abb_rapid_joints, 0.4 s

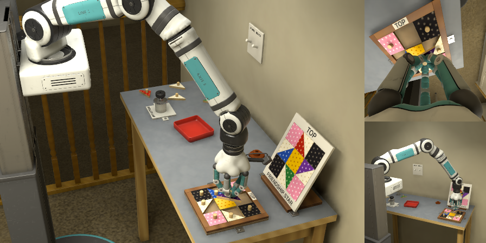R joints 40 63 79 0 38 121, 528 -395 83, 0 1 -100, -95 -32 0, 6, tips 0 -11 147, 9 -3 147, 6 9 147, -7 10 147, -12 -4 146. Torso joints 890. Base. Camera 112 -1512 1060, 20 83 -53, 97 -24 0
MoveAbsJ [40.3,63.1,79.1,0.5,37.9,120.6], vmax, fine, tool0;
g_MoveTo 6.4;
Set_thumb [0.0,-11.2,146.5];
Set_index [9.5,-3.3,147.0];
Set_middle [6.1,8.5,146.5];
Set_ring [-7.1,9.6,146.8];
Set_little [-11.9,-4.0,146.3];
Set_torso [890.0];
Set_base [0.0,0.0,0.0];

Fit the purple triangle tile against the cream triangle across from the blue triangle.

MoveAbsJ [40.8,69.4,71.2,0.3,39.3,131.1], vmax, fine, tool0;
g_MoveTo 0.0;
Set_thumb [0.0,-0.4,140.4];
Set_index [-6.5,1.0,137.0];
Set_middle [-3.2,-3.5,137.0];
Set_ring [2.4,-3.4,137.6];
Set_little [2.5,1.0,136.9];
Set_base [0.0,0.2,0.0];
